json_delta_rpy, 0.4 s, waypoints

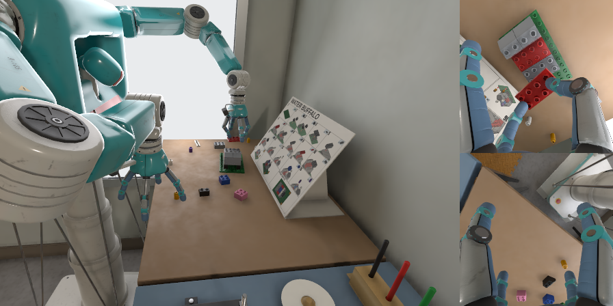R 273 -201 111, 0 1 -100, 0 100 1, 126, tips 0 -73 123, 72 0 123, 0 72 123, -72 0 123. L 506 228 112, 2 -11 -99, -98 -18 0, 38, tips 0 25 123, 86 0 116, 0 -26 123, -88 0 115. Base. Camera 410 -724 478, 7 90 -42, 100 -5 6

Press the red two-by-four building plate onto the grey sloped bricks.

{"right": {"position": {"x": 0.1, "y": 0.0, "z": 0.0}}, "left": {"position": {"x": -12.0, "y": -41.9, "z": -4.4}, "rotation": {"roll": 0.1, "pitch": -0.1, "yaw": -11.7}, "grip": 0.00, "thumb": {"thumb_x": 0.0, "thumb_y": -20.2, "thumb_z": -8.2}, "index": {"index_x": -1.4, "index_y": 0.0, "index_z": 1.0}, "middle": {"middle_x": 0.0, "middle_y": 27.5, "middle_z": -12.4}, "ring": {"ring_x": 2.0, "ring_y": 0.0, "ring_z": 1.5}}}
